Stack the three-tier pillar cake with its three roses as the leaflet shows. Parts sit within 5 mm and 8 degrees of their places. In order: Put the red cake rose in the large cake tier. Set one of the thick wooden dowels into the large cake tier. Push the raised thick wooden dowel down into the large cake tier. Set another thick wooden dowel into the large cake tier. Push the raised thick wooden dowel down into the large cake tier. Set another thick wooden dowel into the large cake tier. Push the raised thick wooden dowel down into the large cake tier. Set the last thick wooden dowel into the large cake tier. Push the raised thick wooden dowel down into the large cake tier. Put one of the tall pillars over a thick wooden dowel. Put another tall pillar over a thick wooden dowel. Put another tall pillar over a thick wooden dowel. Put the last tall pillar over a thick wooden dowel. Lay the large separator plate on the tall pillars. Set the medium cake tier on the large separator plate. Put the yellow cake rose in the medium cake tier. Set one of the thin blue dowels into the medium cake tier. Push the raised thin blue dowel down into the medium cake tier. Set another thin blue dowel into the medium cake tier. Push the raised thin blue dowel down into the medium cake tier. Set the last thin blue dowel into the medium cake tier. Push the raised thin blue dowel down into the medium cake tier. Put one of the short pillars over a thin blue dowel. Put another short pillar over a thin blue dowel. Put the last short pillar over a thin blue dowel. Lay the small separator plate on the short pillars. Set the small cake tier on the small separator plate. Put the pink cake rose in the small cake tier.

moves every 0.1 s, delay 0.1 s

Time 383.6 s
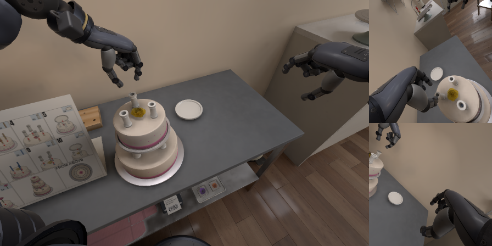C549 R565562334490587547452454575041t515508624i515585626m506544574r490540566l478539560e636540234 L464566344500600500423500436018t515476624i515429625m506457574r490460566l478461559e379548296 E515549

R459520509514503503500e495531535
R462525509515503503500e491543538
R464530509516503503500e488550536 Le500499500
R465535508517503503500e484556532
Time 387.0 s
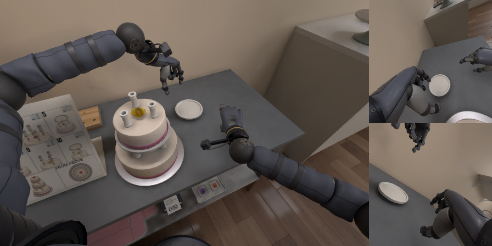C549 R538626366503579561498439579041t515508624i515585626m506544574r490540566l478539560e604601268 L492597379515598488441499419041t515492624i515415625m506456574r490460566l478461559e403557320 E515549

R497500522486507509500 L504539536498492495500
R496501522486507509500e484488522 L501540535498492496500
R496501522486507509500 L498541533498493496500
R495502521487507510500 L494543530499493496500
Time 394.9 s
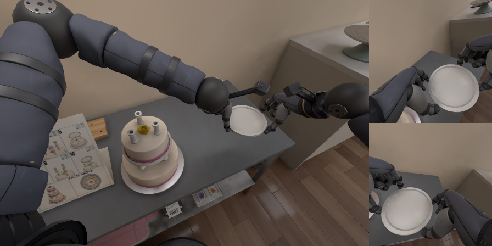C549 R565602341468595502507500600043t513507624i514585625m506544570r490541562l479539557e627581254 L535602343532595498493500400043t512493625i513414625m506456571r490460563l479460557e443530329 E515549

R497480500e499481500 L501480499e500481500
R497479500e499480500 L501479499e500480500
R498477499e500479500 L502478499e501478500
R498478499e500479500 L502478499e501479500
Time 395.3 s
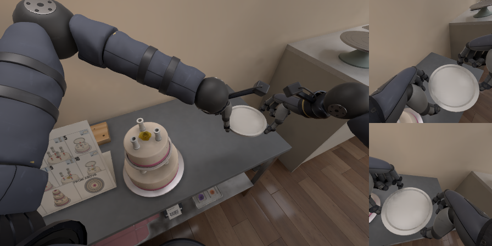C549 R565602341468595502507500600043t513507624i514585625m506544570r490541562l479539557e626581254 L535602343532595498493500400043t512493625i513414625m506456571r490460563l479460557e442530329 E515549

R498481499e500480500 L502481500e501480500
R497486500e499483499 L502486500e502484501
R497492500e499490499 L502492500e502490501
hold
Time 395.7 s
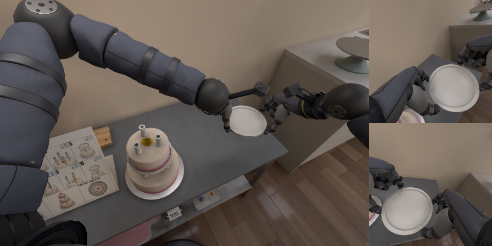C549 R565603341468595503507500600043t513507624i514585625m506544570r490541562l479539557e626581254 L535603343532595498493500400043t512493625i513414625m506456571r490460563l479460557e443531330 E515549

R498500499
L502499499
hold
hold
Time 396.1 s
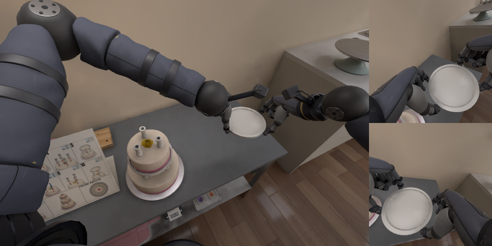C549 R565604341468595503507500600043t513507624i514585625m506544570r490541562l479539557e626582253 L535604343532595498493500400043t512493625i513414625m506456571r490460563l479460557e443531330 E515549

B500500503
B500500510
B500500522
R496499500 L500499500500500499500 B500500533
B500500543
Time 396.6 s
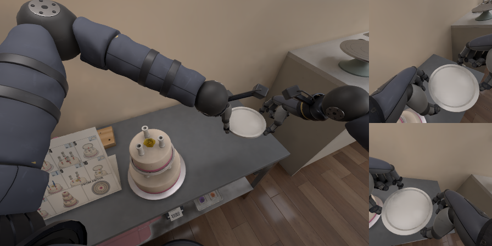C549 R565604341468595503507500600043t513507624i514585625m506544570r490541562l479539557e626582254 L535604343532595498493500400043t512493625i513414625m506456571r490460563l479460557e443531330 E515549

R495499500 L499499500 B500500552
R496499500 B500500560
R496499500500499500500 B500500566
B500500572
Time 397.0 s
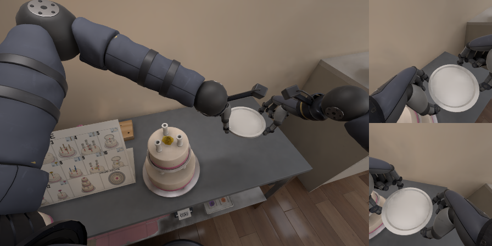C549 R565604341468595503507500600043t513507624i514585625m506544570r490541562l479539557e626582254 L535604343533594498494500400043t512493625i513414625m506456571r490460563l479460557e442531330 E515549

L500499499t504498500m500500499r500499499l500500499 B500500577
B500500580
B500500580
B500500580
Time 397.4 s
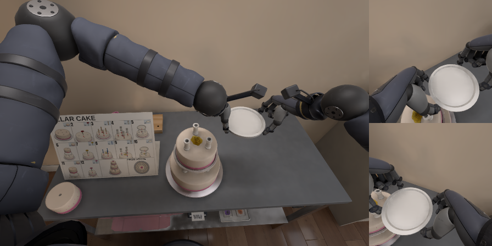C549 R564604341468595502507500600043t513507624i514585625m506544570r490541562l479539557e626582254 L535604343533594498494500400043t513493624i513414625m506456570r490459563l479460557e442531329 E515549

L502498499 B500500579
B500500576
B500500571
L502499499 B500500565
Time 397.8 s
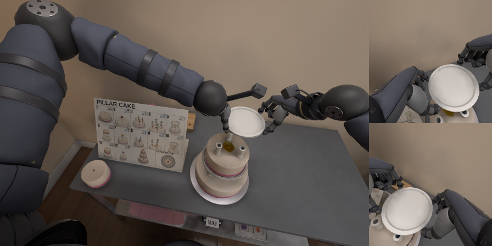C549 R564604341468595502507500600043t513507624i514585625m506544570r490541562l479539557e626582254 L535604343533594498494500400043t513493624i513414625m506456570r490459562l479460556e442531329 E515549

B500500558
B500500550
R499499498 B500500541
L503499499 B500500531
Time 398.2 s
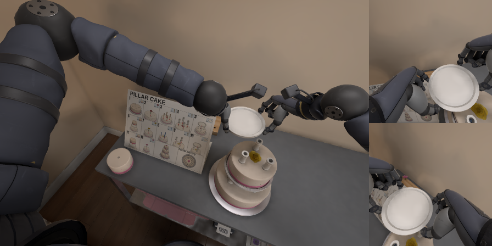C549 R564604341468595502507500600043t513507624i514585625m506544570r490541562l479539557e626582254 L535604343533594498494500400043t513493624i513414625m506456570r490459562l479460556e442531329 E515549

B500500520
L504499499 B500500509
R500500498
hold
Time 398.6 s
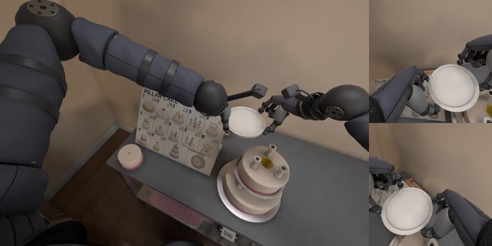C549 R565604341468595502507500600043t513507624i514585625m506544570r490541562l479539557e627581254 L535604343533594498494500400043t513493624i513414625m506456570r490459562l479460556e443531330 E515549

R498499499
hold
hold
hold
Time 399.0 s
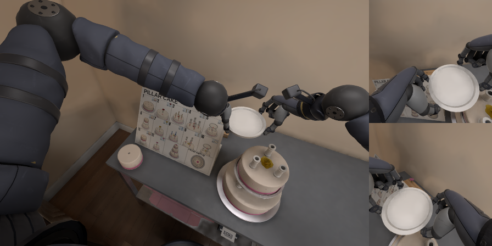C549 R565604341468595502507500600043t513507624i514585625m506544570r490541562l479539557e626581254 L535604343533594498494500400043t513493624i513414625m506456570r490459562l479460556e443531330 E515549

L502499499
hold
hold
R503501493 L507500492
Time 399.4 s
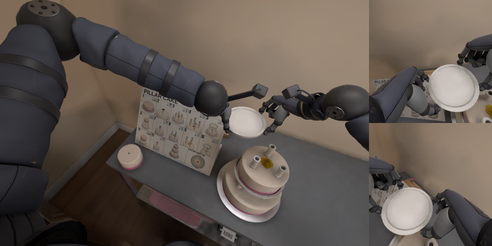C549 R565604341468595502507500600043t513507624i514585625m506544570r490541562l479539557e626581254 L535604343533594498494500400043t513493624i513414625m506456570r490459562l479460556e443531330 E515549

R508503487500498500500 L512502485500499500500
R515504480501496501500 L519504476500497500500
R520505475501495501500 L524505470500495500500
R522507472500495501500 L527506466500495500500e543502497
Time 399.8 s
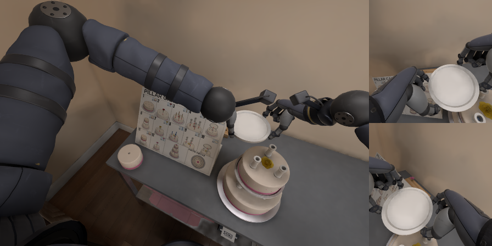C549 R569605336468595502504500600043t513507624i514585625m506544570r490541562l479539557e630581247 L539605337533595499496500400043t513493624i513414625m506456570r490459562l479460556e449532330 E515549

R522508472500494501500 L527507466500495500500t502498500i502503500e546502494
R521509472500494500500 L525508467500494500500
R519509474500494500500 L524509469500495500500
R515509480 L519509475500497500500
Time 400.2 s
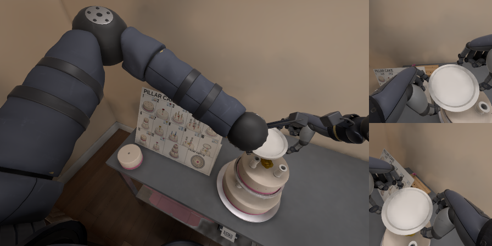C549 R579609325467595499497499600043t513507624i514585625m506544570r490541562l479539557e635576231 L549608324532595502504500400043t513493624i514414625m506456570r490459562l479460556e467534328 E515549

R509508486500497501500 L514508483500498499500e521514496
R503505492 L508505491e510512499
hold
R497500499 L501499500500500500500
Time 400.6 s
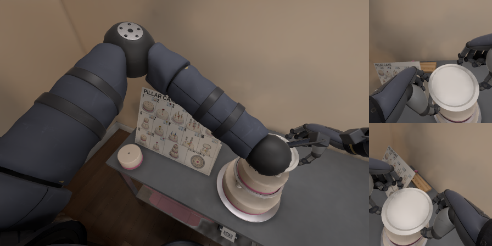C549 R584612319467594498493499600043t513506624i514585625m506544570r490541562l479539557e636572223 L555612316532595503508501400043t513493624i514414625m506456570r490459562l479460556e476539326 E515549

hold
hold
hold
hold
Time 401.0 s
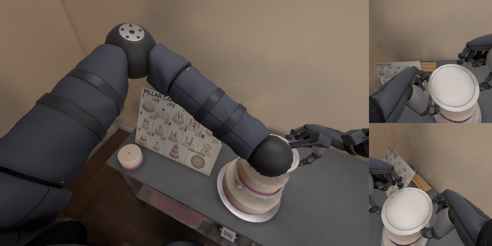C549 R584612319467594498493500600043t513507624i514585625m506544570r490541562l479539557e636572223 L555612316531595503508501400043t513493624i514414625m506456570r490459562l479460556e476539326 E515549

hold
R497505500 L501504501
R497510500500499501500 L501509501500500500500e499514503
R497512500 L501511501e498519504
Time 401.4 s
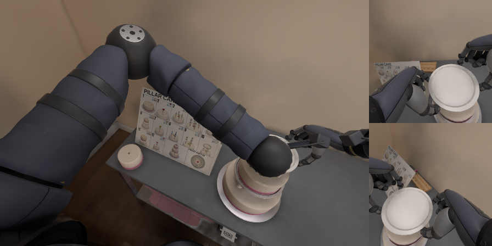C549 R584614319467594498492500600043t513507624i514585625m506544570r490541562l479539557e637572223 L555613316531595503508501400043t513493624i514414625m506456570r490459562l479460556e477539326 E515549

R497512500 L501510501e500518502
R497511500 L501510500500500500500e501516501
R497509499 L502510500e499516502
R497505499 L502505500
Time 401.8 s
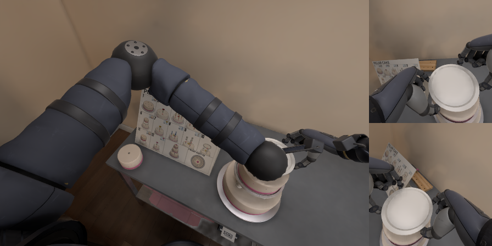C549 R584618319466594498492500600043t513506624i514585625m506544570r490541562l479539557e636574223 L555618316531595503509500400043t513493624i514414625m506456570r490459562l479460556e476546327 E515549

R497502499
hold
hold
R502499500t502501500i500499500 L496500500t502499500i501502500
R507497500t499500500i500499500 L491498499t500501500i500501500
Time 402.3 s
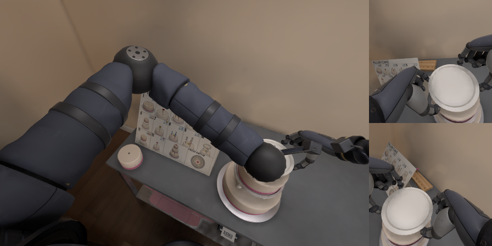C549 R584620319466594498492500600043t513506624i514585625m506544570r490541562l479539557e636574223 L555619316531595503509500400043t513493624i514414625m506456570r490459562l479460556e476549328 E515549

R509490501t499498500i500502500 L485495501t499502500i499498500
R506483503500501500500t499498500i500504500m500500501r500500501 L479494504500501500500t500502500i500496500m500500501r500500501l500500501
R493476509t501499500m500500502r500500502l500500502 L471501511500501499500t501502500m500500503r500500502l500500502e467504509
R478474515500501500500m500500503 L464510519500502499500e455514510
